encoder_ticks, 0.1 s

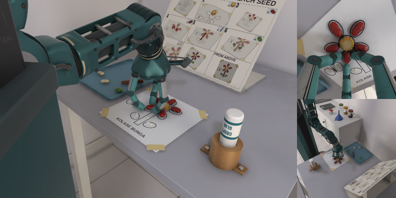R joints 37 -9 108 14 -61 158, 342 -167 17, 0 0 -100, -95 30 0, 26, tips 0 -21 152, 19 11 152, -18 10 152. Torso joints 703. Base. Camera -205 -182 366, 85 3 -52, 5 -100 3
2466,1941,3273,2208,1357,3844,26,0,-21,152,19,11,152,-18,10,152,703,0,0,2048

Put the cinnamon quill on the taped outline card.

2466,1941,3276,2207,1355,3844,27,0,-21,152,19,11,152,-19,11,152,703,0,0,2048
